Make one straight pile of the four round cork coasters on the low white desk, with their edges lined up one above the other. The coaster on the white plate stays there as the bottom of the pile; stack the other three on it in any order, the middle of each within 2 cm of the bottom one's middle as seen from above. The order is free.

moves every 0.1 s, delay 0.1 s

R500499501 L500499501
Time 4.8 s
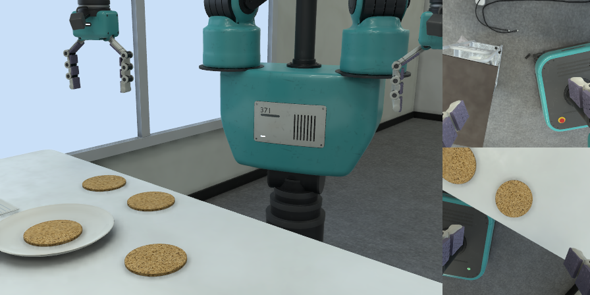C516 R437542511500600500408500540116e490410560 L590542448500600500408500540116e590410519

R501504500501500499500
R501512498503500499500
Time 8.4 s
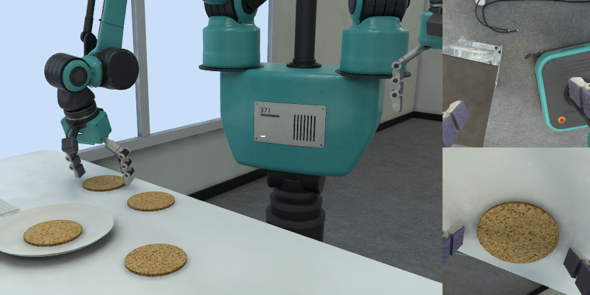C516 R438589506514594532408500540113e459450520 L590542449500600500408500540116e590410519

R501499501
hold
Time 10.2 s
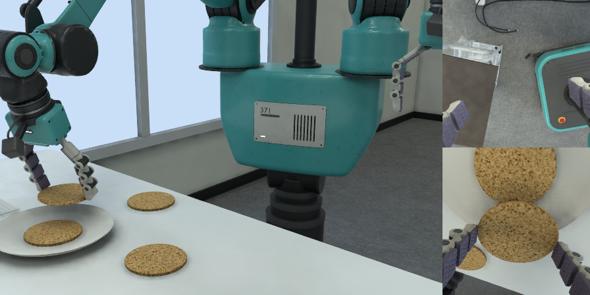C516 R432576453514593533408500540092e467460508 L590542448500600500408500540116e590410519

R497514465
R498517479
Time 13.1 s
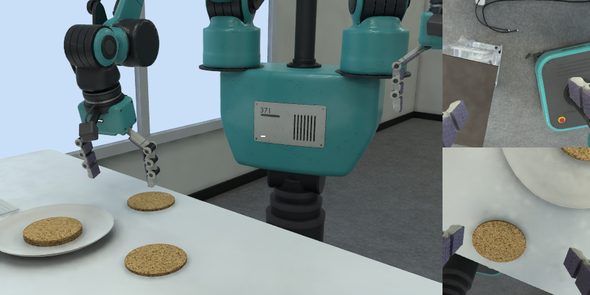C516 R455576467511596524408500540116e478443513 L590542449500600500408500540116e590410519

R522520525497500501500
R512519514
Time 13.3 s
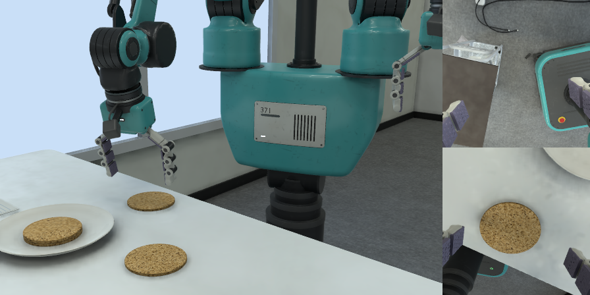C516 R464579476509597521408500540116e480441514 L590542449500600500408500540116e590410519

R505513506
hold
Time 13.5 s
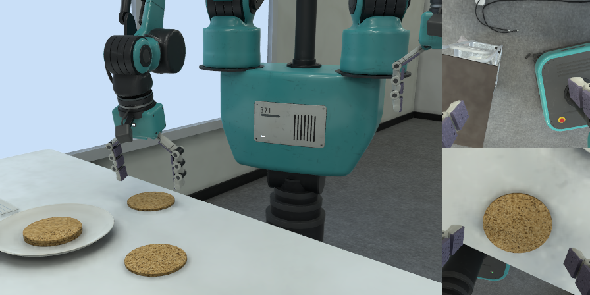C516 R466583479508598520408500540116e481442512 L590542449500600500408500540116e590410519

hold
hold
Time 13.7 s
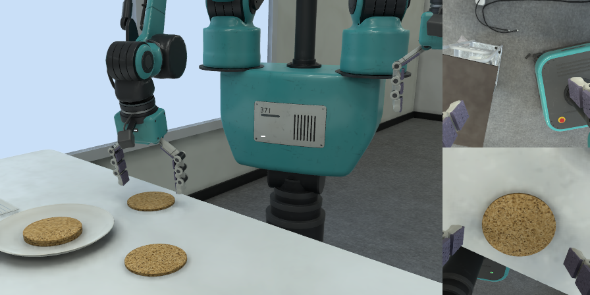C516 R467584479509598520408500540116e480443511 L590542448500600500408500540116e590410519

R500506501
R500513501
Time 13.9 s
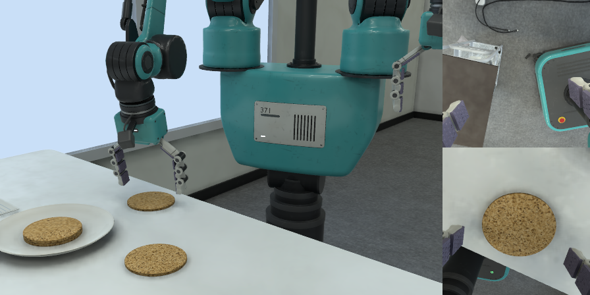C516 R467585479509598520408500540116e480443511 L590542448500600500408500540116e590410519

R499514501
R499510501
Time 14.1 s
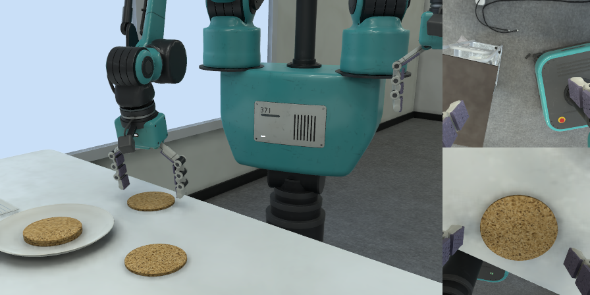C516 R467587479509598520408500540116e480445510 L590542449500600500408500540116e590410519

hold
hold
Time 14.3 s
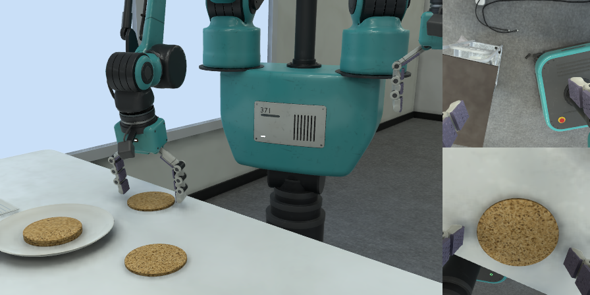C516 R467589479509598520408500540116e479447509 L590542448500600500408500540116e590410519

hold
R501498501500500500465
hold
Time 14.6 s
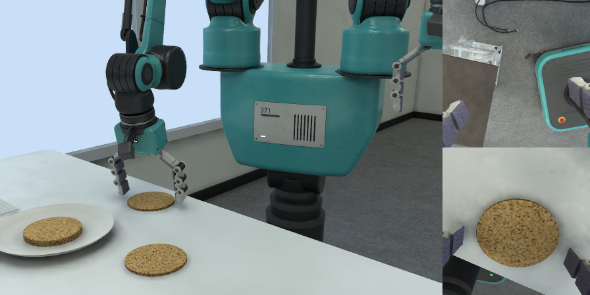C516 R467589479509598520408500540116e479448509 L590542449500600500408500540116e590410519

hold
R500499500
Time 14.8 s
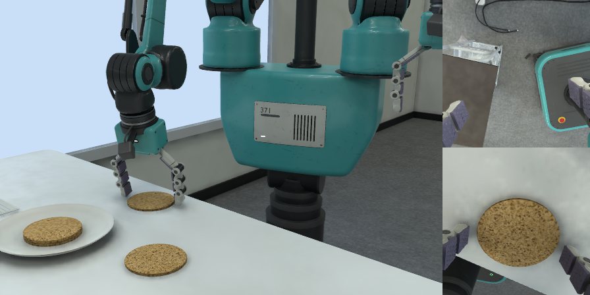C516 R467589479509598520408500540098e479448509 L590542448500600500408500540116e590410519

hold
hold
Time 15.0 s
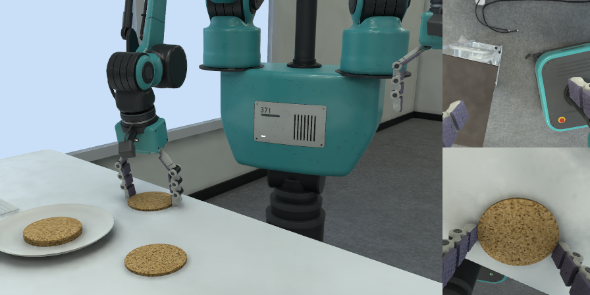C516 R467589479509598520408500540092e479447509 L590542449500600500408500540116e590410519

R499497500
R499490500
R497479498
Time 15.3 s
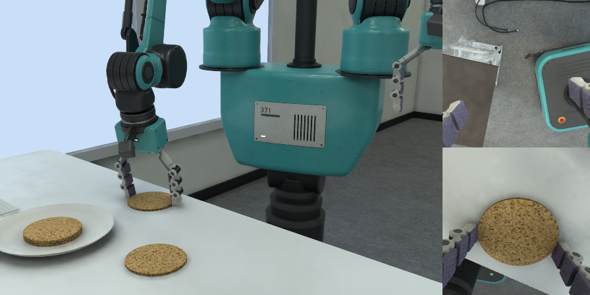C516 R467589479509598520408500540092e479447509 L590542449500600500408500540116e590410519

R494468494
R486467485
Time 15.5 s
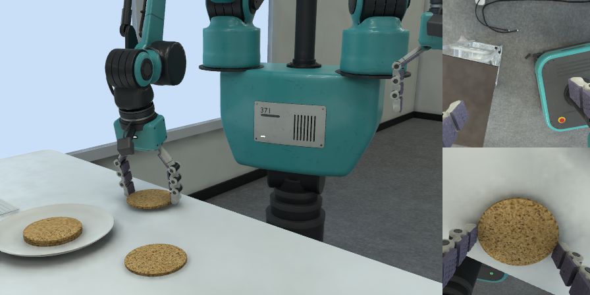C516 R467587479509597520408500540092e480445510 L590542448500600500408500540116e590410519

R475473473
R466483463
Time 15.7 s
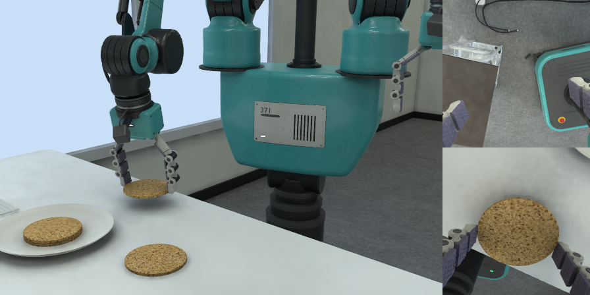C516 R465580477509597520408500540093e481441513 L590542449500600500408500540116e590410519

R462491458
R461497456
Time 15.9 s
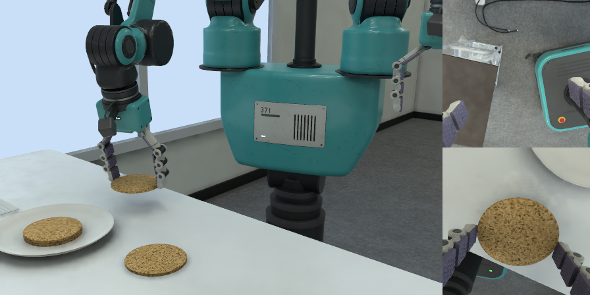C516 R459577471509597521408500540093e479441514 L590542449500600500408500540116e590410519

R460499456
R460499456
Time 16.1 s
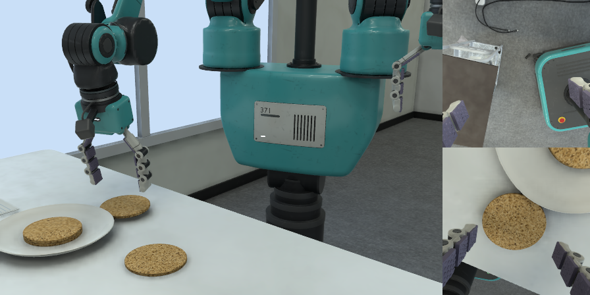C516 R452576464510597521408500540093e477444512 L590542448500600500408500540116e590410519

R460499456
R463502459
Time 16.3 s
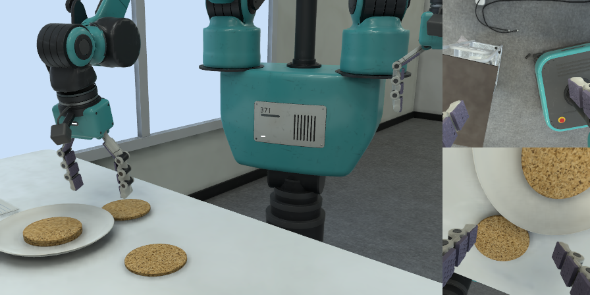C516 R445576456510597521408500540093e474449510 L590542448500600500408500540116e590410519

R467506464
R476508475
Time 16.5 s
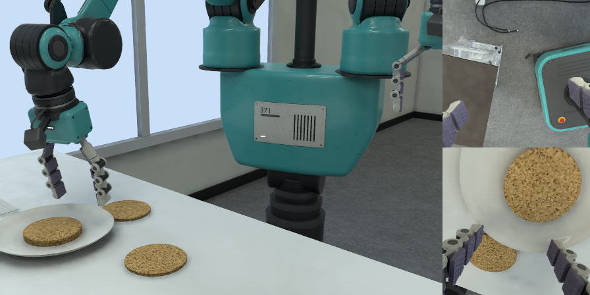C516 R438576448510597521408500540081e471455508 L590542448500600500408500540116e590410519

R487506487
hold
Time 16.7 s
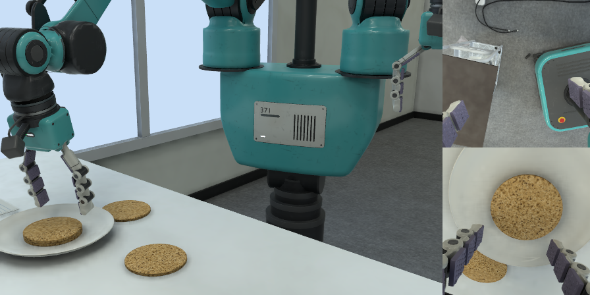C516 R434577444510597521408500540081e469461506 L590542448500600500408500540116e590410519

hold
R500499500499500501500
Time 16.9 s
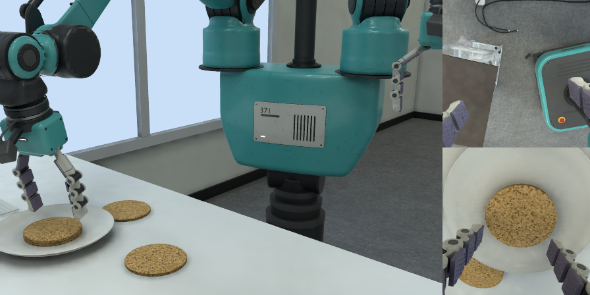C516 R432579442509597521408500540081e469463505 L590542448500600500408500540116e590410519

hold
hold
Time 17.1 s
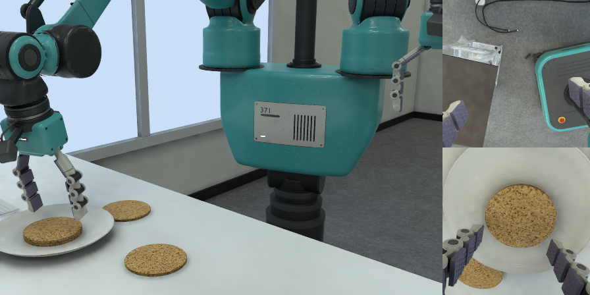C516 R432579442509598520408500540081e469463505 L590542449500600500408500540116e590409519

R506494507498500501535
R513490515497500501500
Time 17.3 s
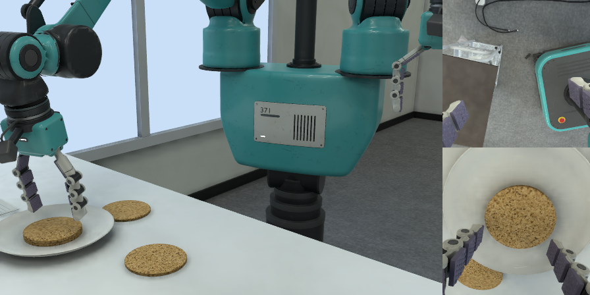C516 R432579442509598520408500540081e469462505 L590542449500600500408500540116e590410519

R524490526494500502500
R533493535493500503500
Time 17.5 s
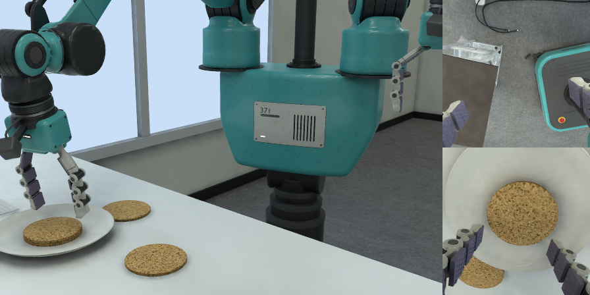C516 R434578444508598519408500540084e470459507 L590542448500600500408500540116e590410519

R540497543492500503500
R543501547491500503500
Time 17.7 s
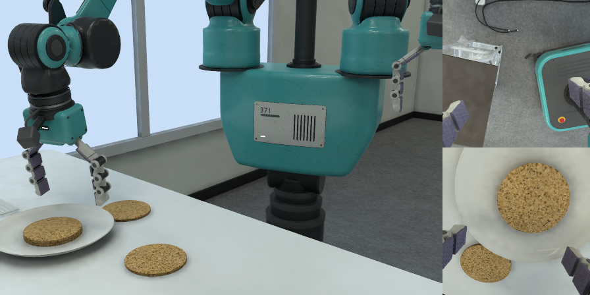C516 R439577449506599514408500540116e472451510 L590542449500600500408500540116e590410519

R539509543491500503500
R533517536492500503500
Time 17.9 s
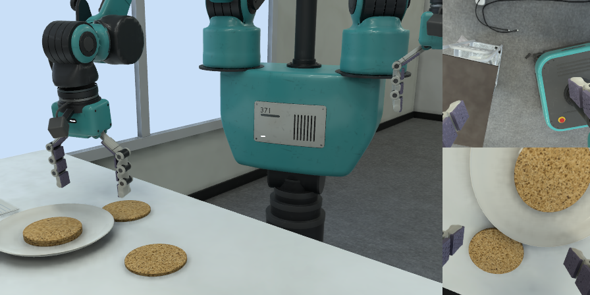C516 R446577457504600509408500540116e476444513 L590542449500600500408500540116e590410519

R521522523494500502500
R511521512496500501500
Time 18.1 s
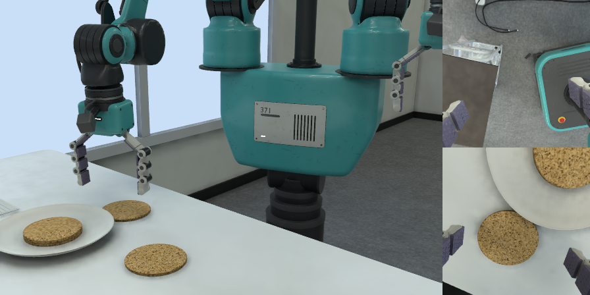C516 R453580463501600503408500540116e478441514 L590542449500600500408500540116e590410519

R504514505
R501506502500500500500
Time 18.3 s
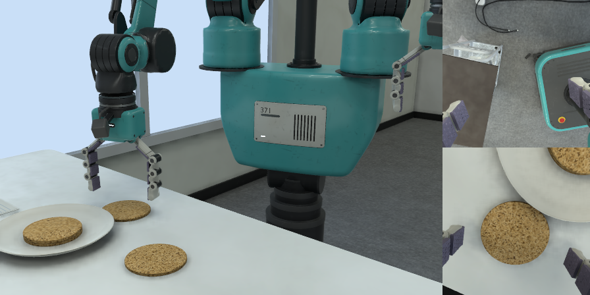C516 R455584466500600500408500540116e478442513 L590542449500600500408500540116e590410519

hold
hold
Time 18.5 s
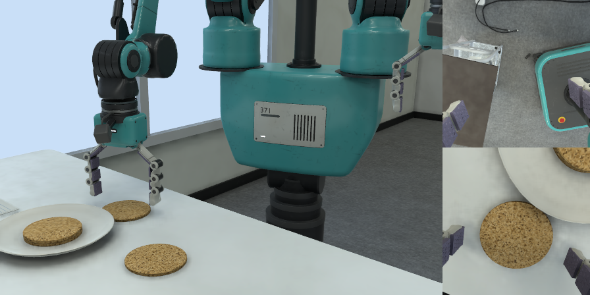C516 R456585466500600499408500540116e478444512 L590542448500600500408500540116e590410519

R500505500
R500511500
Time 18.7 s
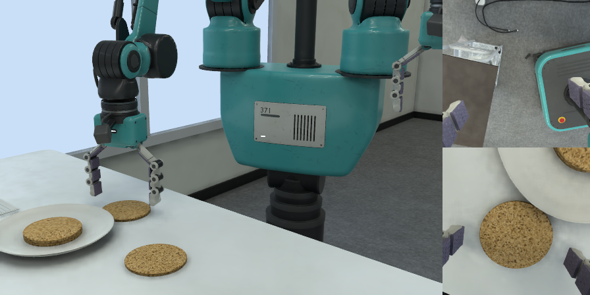C516 R456586466500600500408500540116e478444512 L590542448500600500408500540116e590410519

R500512501
R500509501
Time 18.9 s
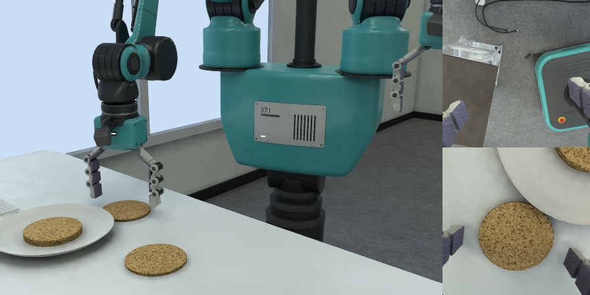C516 R456587466500600500408500540116e477445511 L590542449500600500408500540116e590410519

hold
hold
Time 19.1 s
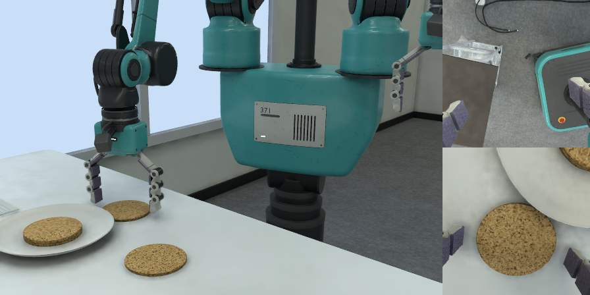C516 R456590466500600500408500540116e477447510 L590542448500600500408500540116e590410519

hold
R500498501500500500465
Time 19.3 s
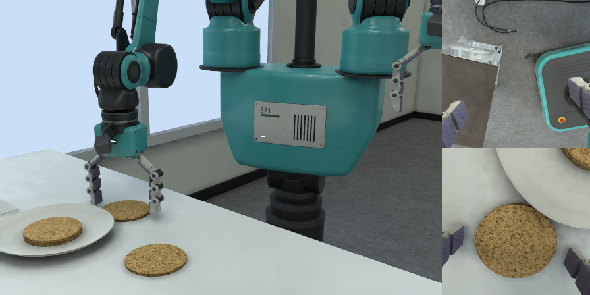C516 R456590466500600500408500540116e477447510 L590542448500600500408500540116e590410519

hold
hold
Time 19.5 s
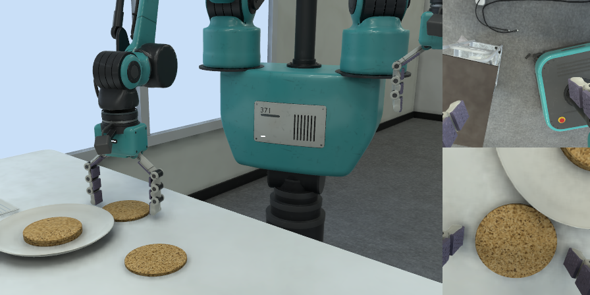C516 R456590466500600500408500540116e477447510 L590542449500600500408500540116e590410519

hold
hold
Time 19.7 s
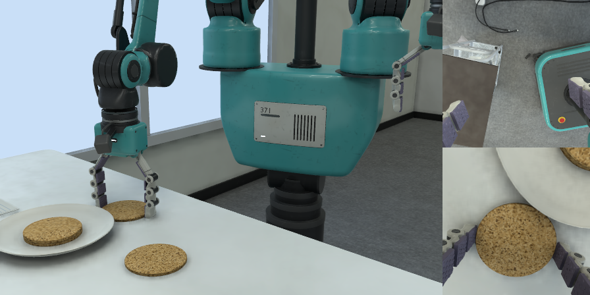C516 R456590466500600500408500540095e477447510 L590542449500600500408500540116e590410519

hold
R500500500
R502494502
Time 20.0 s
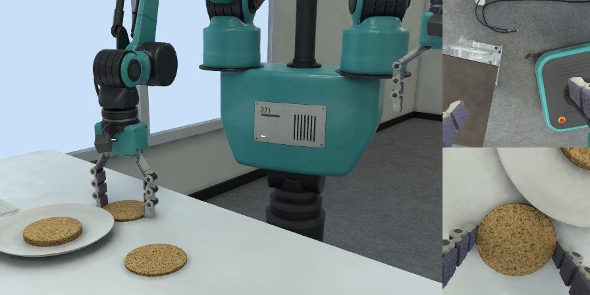C516 R456589466500600500408500540092e477447510 L590542449500600500408500540116e590410519

R504486504
R504473505
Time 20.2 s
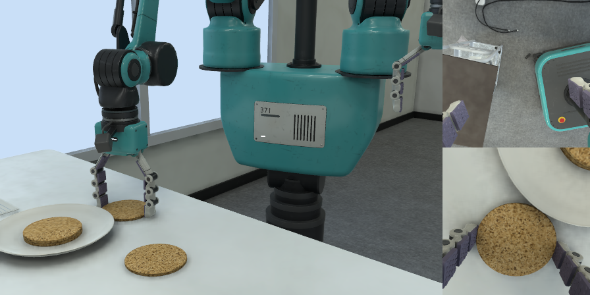C516 R456589467500600500408500540091e477447511 L590542448500600500408500540116e590410519

R502464503
R489468489
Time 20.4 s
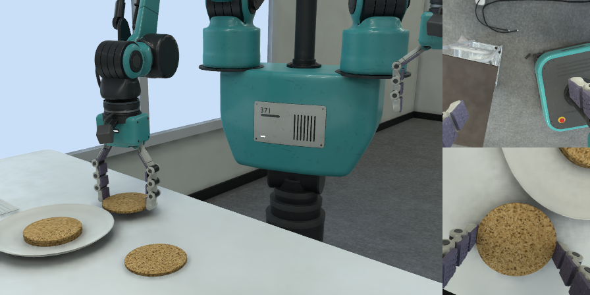C516 R457586467500600500408500540091e478443512 L590542448500600500408500540116e590410519

R476478473
R464489461
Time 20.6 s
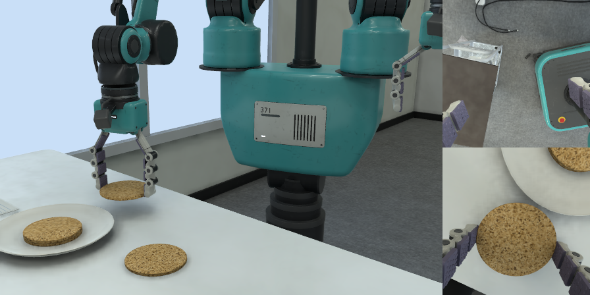C516 R455578465500600500408500540091e479439516 L590542449500600500408500540116e590410519

R460495457
R459498456
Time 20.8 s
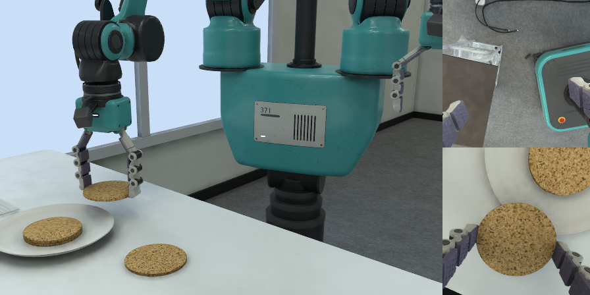C516 R448577458501600501408500540091e478440515 L590542448500600500408500540116e590410519

R460499457
R464503461
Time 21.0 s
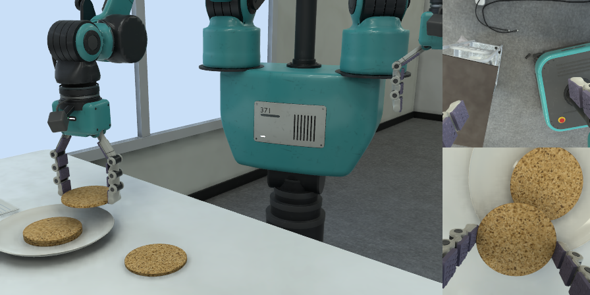C516 R441577451501600501408500540091e475444514 L590542448500600500408500540116e590410519

R470507468
R480512479
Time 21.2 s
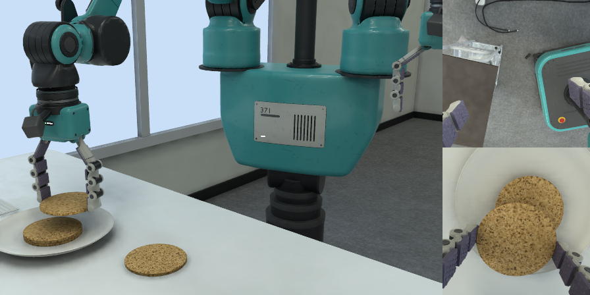C516 R435578444501600501408500540091e472449511 L590542448500600500408500540116e590410519

R489513489
R496509496
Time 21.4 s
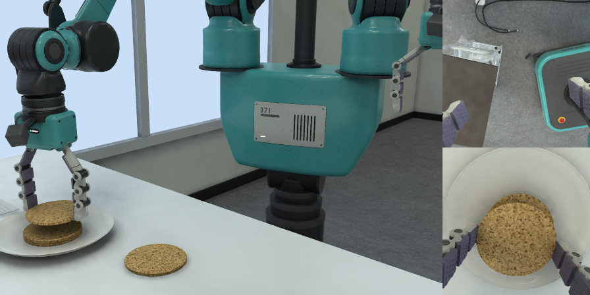C516 R431580440501600501408500540091e470453509 L590542448500600500408500540116e590410519

R499504499
hold
